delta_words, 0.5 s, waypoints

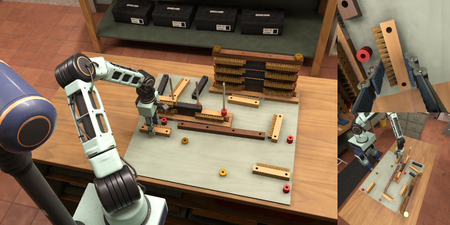R -205 1268 1006, 0 100 0, -29 0 -96, 39. Base. Camera 2131, -8 76 65, 99 11 0

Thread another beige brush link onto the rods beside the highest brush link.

R up 79 ccw 17 close 9 B500500500
